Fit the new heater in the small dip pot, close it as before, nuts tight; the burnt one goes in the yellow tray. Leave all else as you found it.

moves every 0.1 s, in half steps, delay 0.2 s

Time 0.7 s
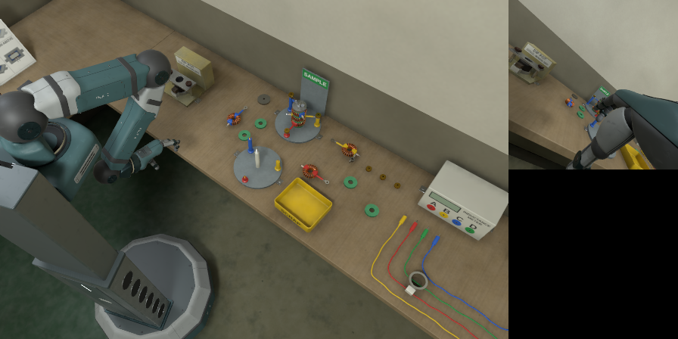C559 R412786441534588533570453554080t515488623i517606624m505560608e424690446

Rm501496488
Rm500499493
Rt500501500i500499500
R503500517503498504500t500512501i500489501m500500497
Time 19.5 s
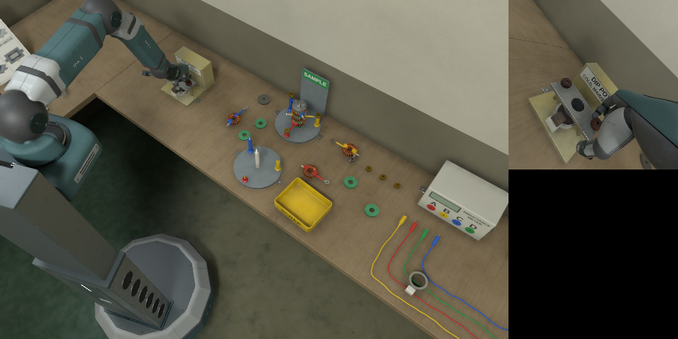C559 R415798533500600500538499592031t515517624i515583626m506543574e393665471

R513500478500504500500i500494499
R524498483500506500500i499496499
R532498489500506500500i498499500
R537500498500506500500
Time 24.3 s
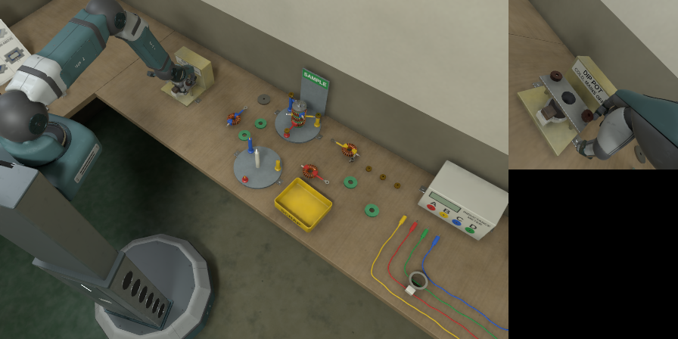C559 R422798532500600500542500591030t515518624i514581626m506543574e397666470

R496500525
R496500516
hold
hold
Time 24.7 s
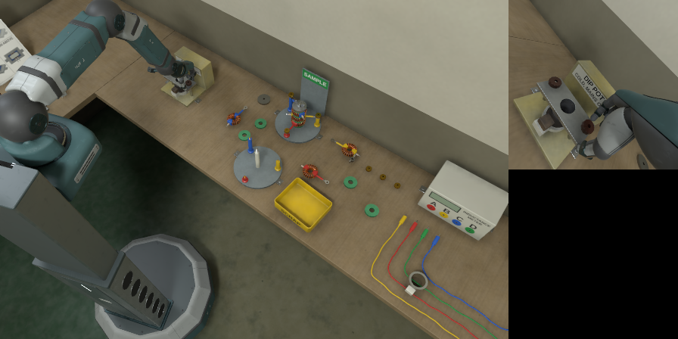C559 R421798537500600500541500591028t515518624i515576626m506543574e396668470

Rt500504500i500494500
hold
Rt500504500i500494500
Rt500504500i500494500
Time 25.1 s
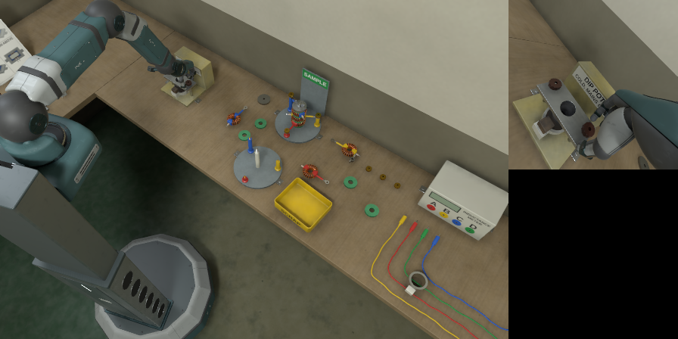C559 R421798538500600500541500591024t515519624i515573626m506543574e396668470

Rt500504500i500494500
Rt500504500i500494500
Rt500504500i500494500
Rt500504500i500498500
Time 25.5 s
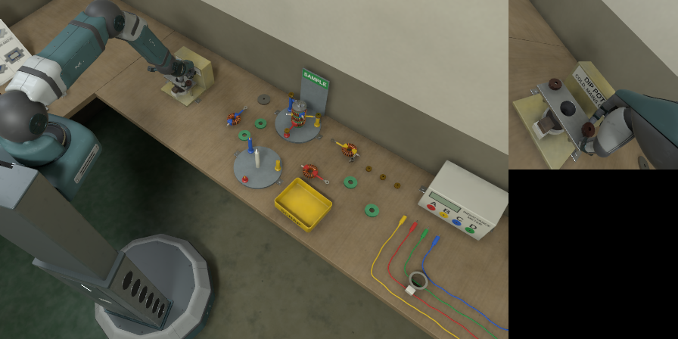C559 R421798538500600500541500591016t515524624i515566626m506543574e396668470

Rt500505500
Rt500502499i501494498
Rt500506498i501488497m500500498
Rt501511497i502484495m500500497
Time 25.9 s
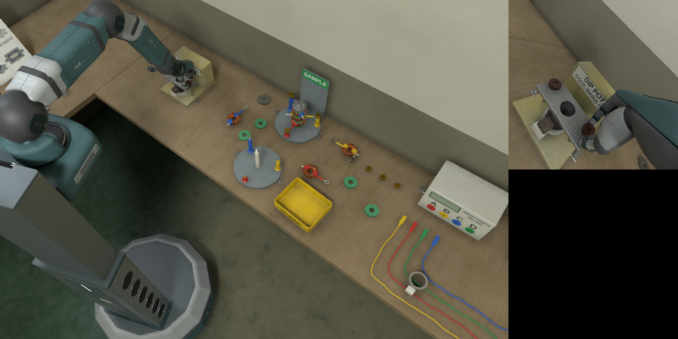C559 R421798538500600500541500591012t515527625i515564626m506543574e396668470

R498500499t501513497m500500497
Rm500500497
Rm500500497
Rm500500497
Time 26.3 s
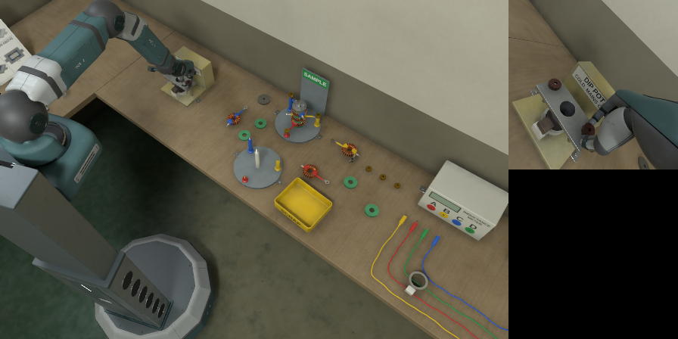C559 R421798538500600500541500591011t515528624i515562626m507543571e396668470

Rm500500497
R499498497
R499484497m500500497
R496470496
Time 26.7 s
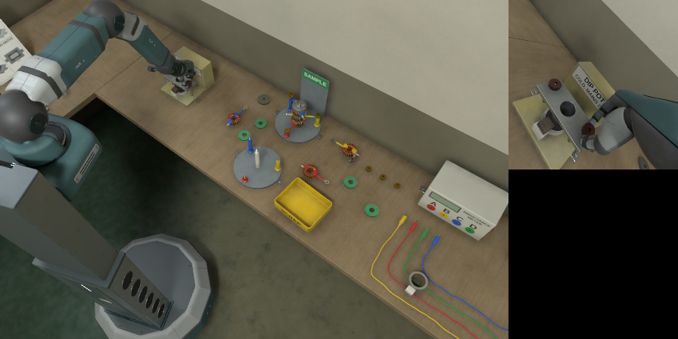C559 R421798538500600500541500591011t515528624i515563626m507544567e396668470

R475466478500496500500m500500497
R452474458500494500500
R433488442500492500500
R427502436500492500500m500501499
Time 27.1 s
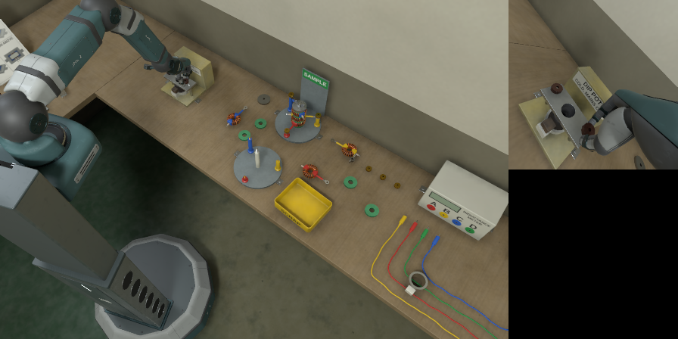C559 R416792533500600500539500592011t515528624i515562626m507544564e394660470

R438522446500492500500
R454542463499494502500
R474562480
R488574492
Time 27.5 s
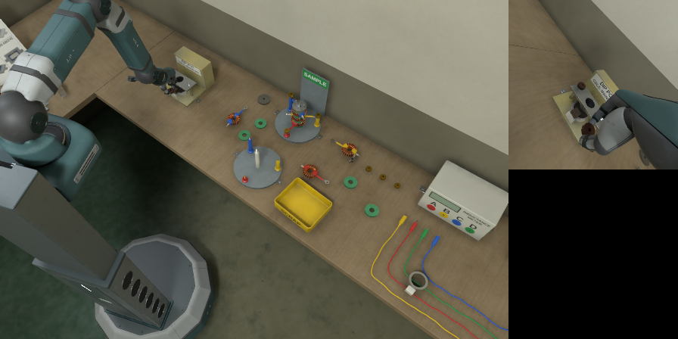C559 R403797522500600500534500594011t515528624i515562626m507545563e390658472

R496580498500498500500
R498576499
R498560499
R500538500
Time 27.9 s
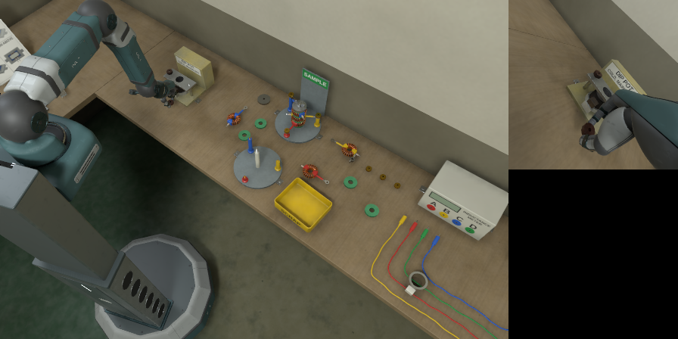C559 R402812521500600500533500594011t515528624i515562626m507545563e389673473

R501518498
Rt502509498i502489497
Rt501503499i501496499
R500500500t500499500i500501500
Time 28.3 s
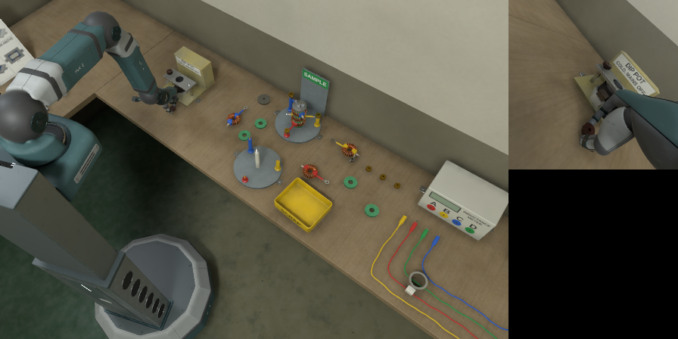C559 R402817521500600500533500594012t516527624i515562626m507545563e389679472

Rt499497500i499503500
Rt499496500i499505500
Rt500489500i500514500m500499505
Rt500493500i500515499m500499504
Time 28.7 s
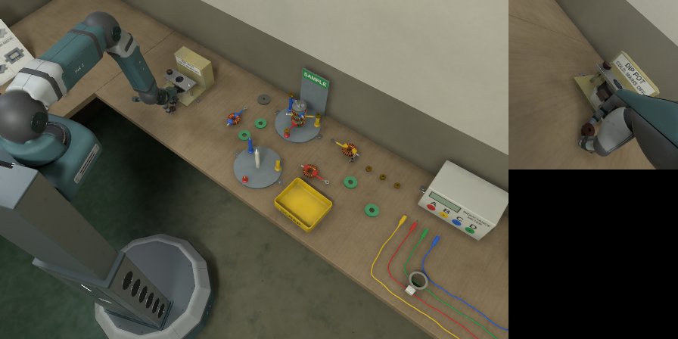C559 R402817521500600500533500594016t515524624i515565626m507545563e389679472

Ri501513499m500500506
Ri500503500m499500506
Rt500501500i500497500m499500506
Rm500500504
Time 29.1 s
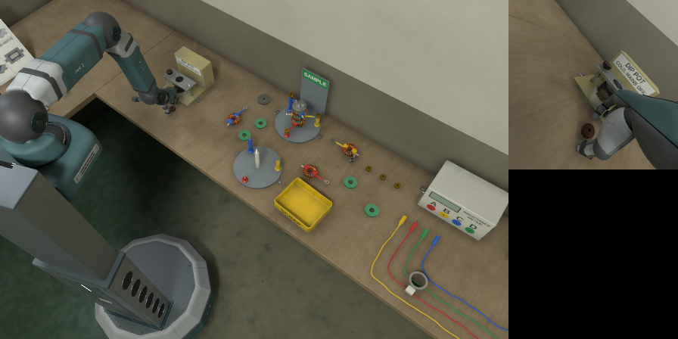C559 R402817521500600500533500594030t515517624i515581625m507544570e389679472

Ri500497500
Rm500500501
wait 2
R500484500
R500466500
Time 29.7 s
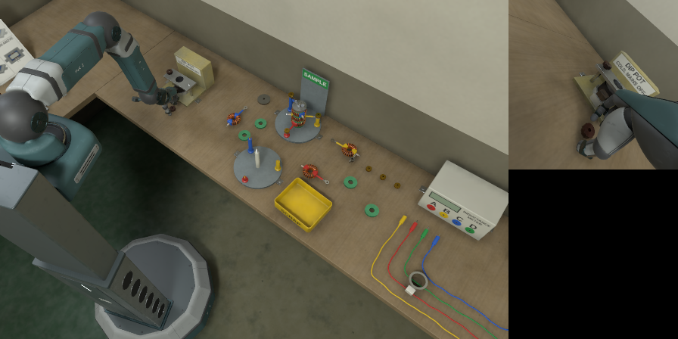C559 R402817521500600500533500594027t515518624i515576625m506544574e389679472

R500444500
R500430500
R501424503500502500500
R502430505501504503500
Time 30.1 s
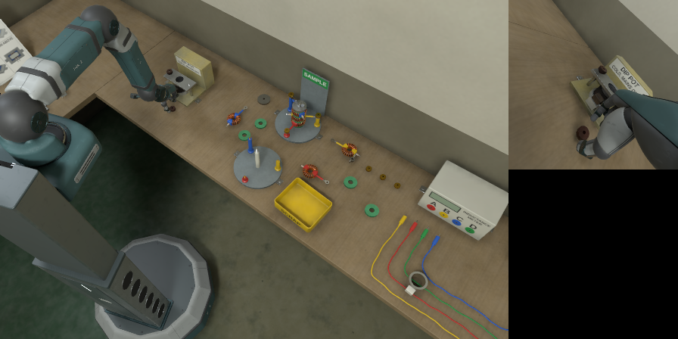C559 R402808521500600500533500594027t515518624i515576625m506544574e389668473

R500442513504508506500
R498456521507512508500
R499470529510516512500
R499482533511518514500
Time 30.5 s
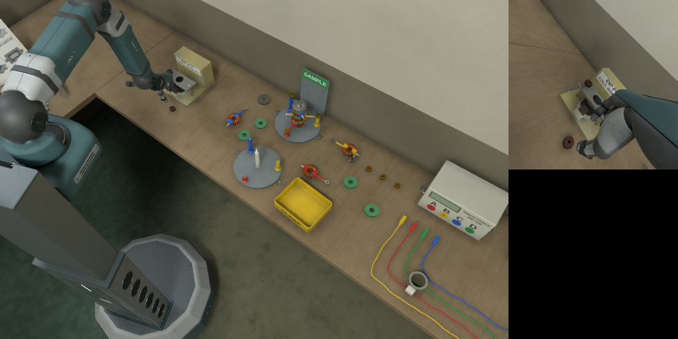C559 R402795523498600503537499593027t515518624i515576625m506544574e389657472

R500490540512522515500
R500496545515524519500
R499500547515524519500
R500502545517524520500
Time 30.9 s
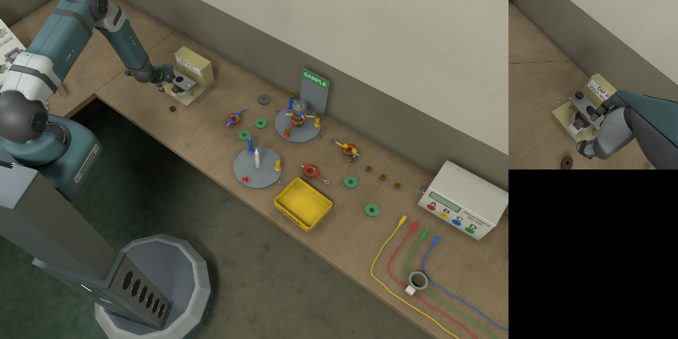C559 R401791532487598514552495585027t515518624i515576625m506544574e388658472

R500500545517524520500
R498500544516524522500
R497502546516524522500
R498504544516522522500
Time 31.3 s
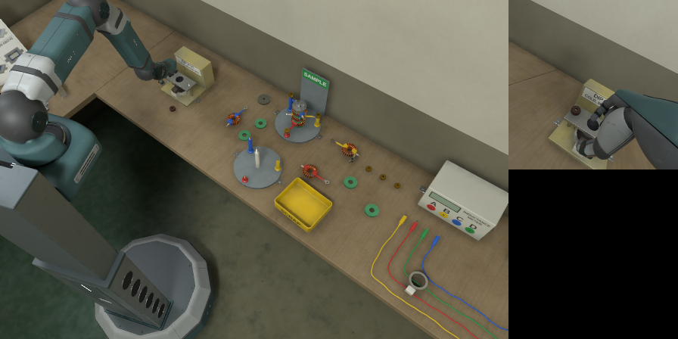C559 R401791541477594526565495576027t515518624i515576625m506544574e387663473

R500502545516522522500
R500506540517520520500
R501518530512514515500
R500532518507508508500
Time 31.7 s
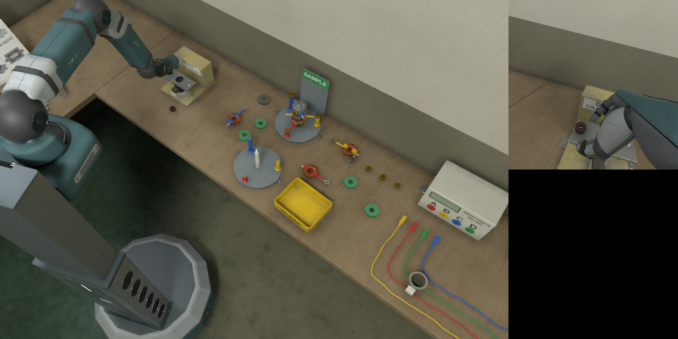C559 R400792552468585542578499562027t515518624i515576625m506544574e386669474

R501534507503504504500
R502530501
R503516499
hold
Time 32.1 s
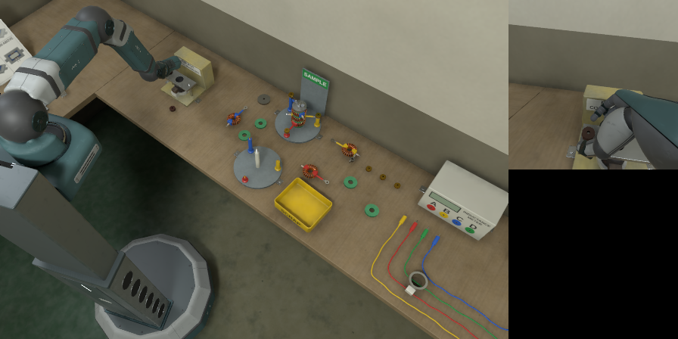C559 R400798555466582546581500559027t515518624i515576625m506544574e385678474

hold
Rt500505500i500496500
hold
Ri500496500
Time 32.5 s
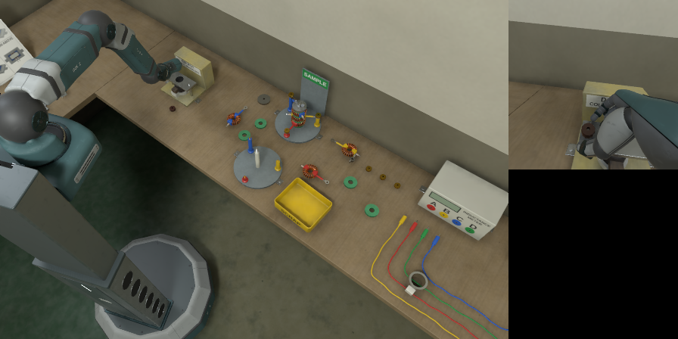C559 R400799555466582546581500559025t515519624i515575625m506544574e385678474

Rt500498500i500496500
Ri500496500
Ri500496500
Ri500496500
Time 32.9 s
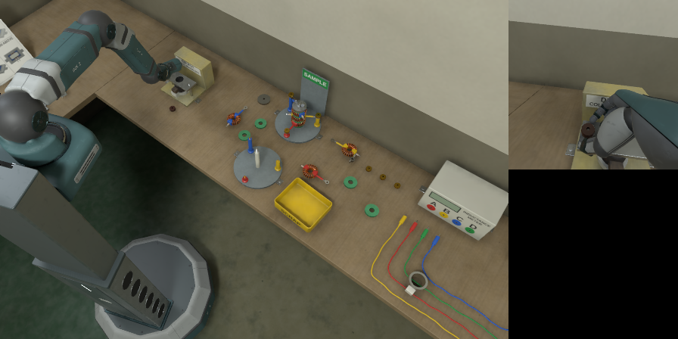C559 R400799555466582546581500559022t515520624i515570625m506544574e385678474

Ri500496500
Ri500496500
Ri500496500
Ri500495500
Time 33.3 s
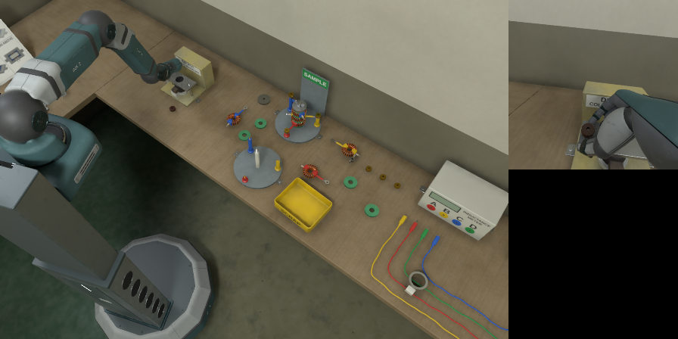C559 R400799555466582546581500559020t515519624i516565625m506544574e385678474

Rt500504499i500498499
Rt501510499i501493498m500500498
R498500499t501516497i502487495m500500497
Rt501516496i502484494m500500497
Rm500500497
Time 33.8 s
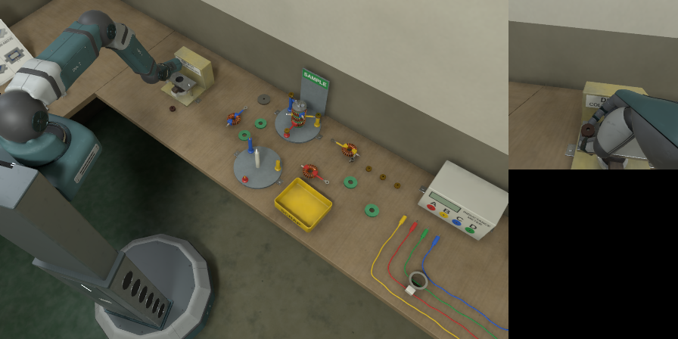C559 R400799555466582546581500559012t516527624i516563625m506544572e385678474

Rt501514496i503483494m500500497
Rm500500497
Rm500500497
Rm500500497
hold
R498500499498498499500m500500497
R497498501490492493500
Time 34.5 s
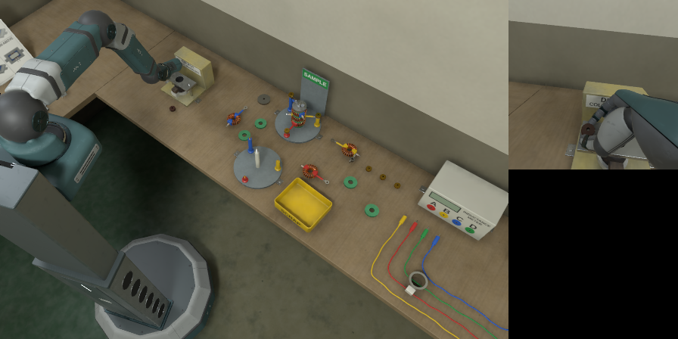C559 R400799555466582546581500559011t515528623i516562625m506544566e385678474

R496496503482482487500
R498496504479478483500m500501499
R498496504480476481500
R496496504481474479500
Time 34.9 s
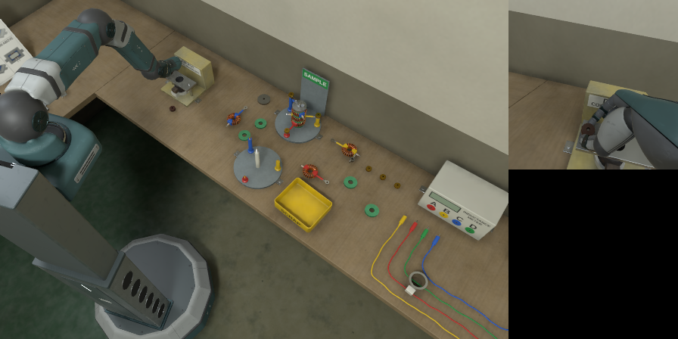C559 R400799555469589534574500567011t516528623i516562625m506544563e385677474

R496496504483472480500
R496498503485472481500
R496498503485472481500
R496498503488472480500
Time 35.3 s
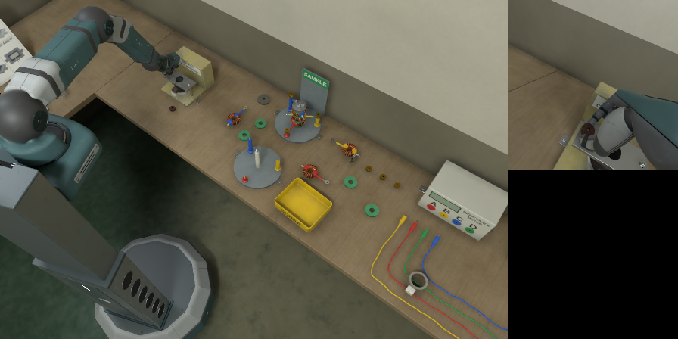C559 R400799555477596518560500580011t516528623i516562625m506545563e385676474

R495498502488470480500
R495498502490470479500
R495498502490470479500
R495498502492470480500
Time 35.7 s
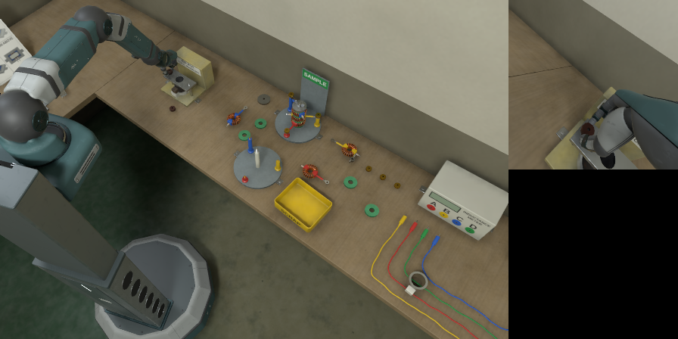C559 R400798555489599506542500591011t516528623i516562625m506545563e384676474

R496498500493470479500
R496498500495470479500
R496500500495470479500
R494500499497470479500
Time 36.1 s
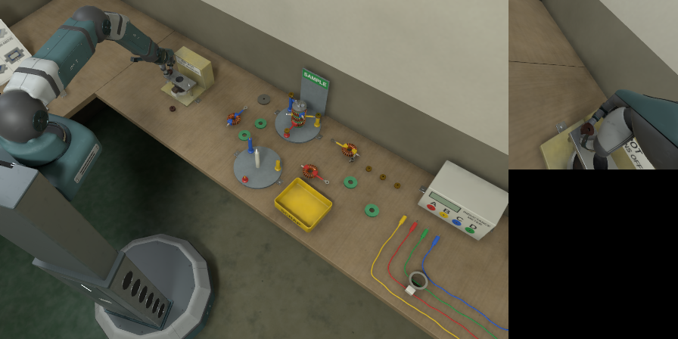C559 R400798556505600499518500598011t516528623i516562625m506545563e382676475

R495500497499472479500
R496500498498482486500
hold
hold
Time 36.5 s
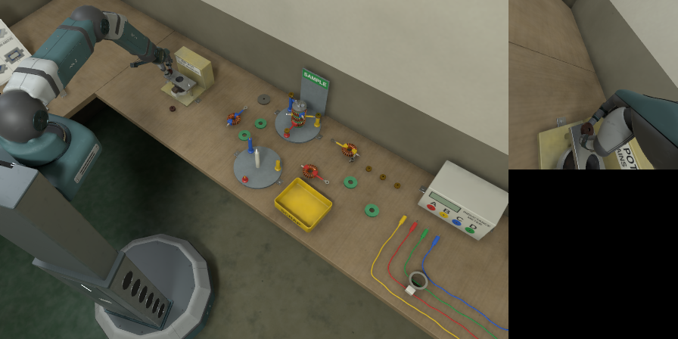C559 R399798556517599500502500600011t516528623i516562625m506545563e381675475

Rt500510497i502487496
Rt500503499i500495499
Rt500499500i500501500
Rt500497500i500503500
R500498500500500500500t500495500i500504500
Rt500491501i500511500m500499505
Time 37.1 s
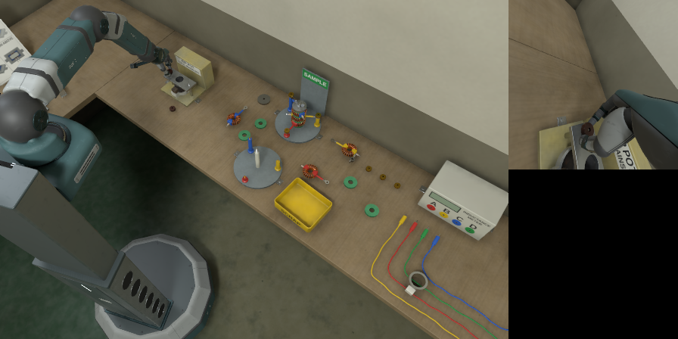C559 R399798555517599500502500600014t516526623i516565625m506545563e381675475

Rt500494501m500498507
Ri500506500m500499507
Rm500500506
Rt500499500
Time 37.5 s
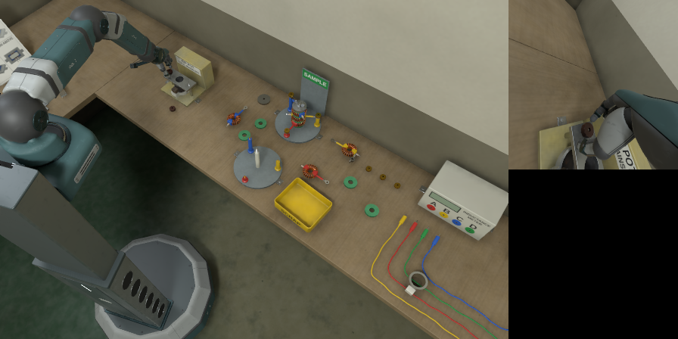C559 R399798555517599500502500600026t516519624i515575625m506543570e381675475

hold
Rm500500501
Rm500500501
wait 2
R501500498501508507500
R500500496503518513500
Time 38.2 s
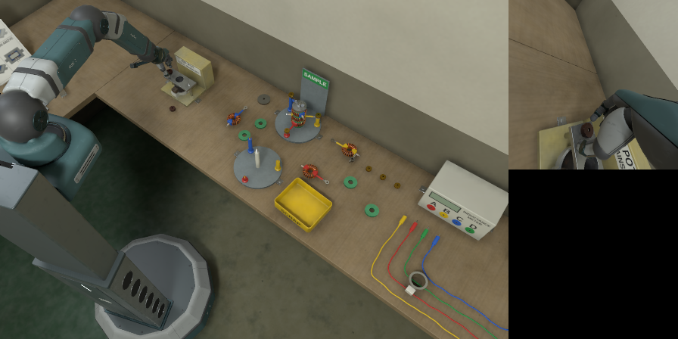C559 R399798556517599500502500600027t516518624i515575625m506543574e381675475

R500500496503522517500
R500500496501522516500
R500500496502520514500
R498500495503518513500
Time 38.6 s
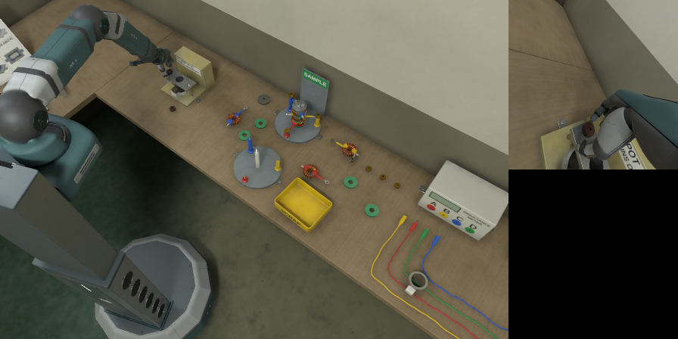C559 R399798555507600499516500599027t516518624i515575625m506543574e382675475

R486500484502512510500
R475500474500502504500
R473500473
R480500474
